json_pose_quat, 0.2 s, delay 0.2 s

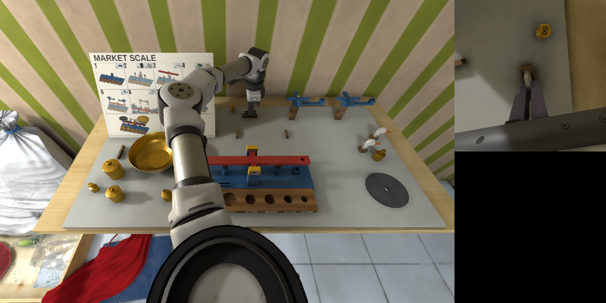R 886 -99 44, 2 1 -100, 100 1 2, 5. Base. Head 0 52. Camera 245 0 586, 61 0 -79, 0 -100 0
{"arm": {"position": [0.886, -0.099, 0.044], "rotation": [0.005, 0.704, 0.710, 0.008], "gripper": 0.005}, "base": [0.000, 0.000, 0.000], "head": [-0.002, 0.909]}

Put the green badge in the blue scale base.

{"arm": {"position": [0.879, -0.098, 0.067], "gripper": 0.000}, "head": [-0.003, 0.909]}
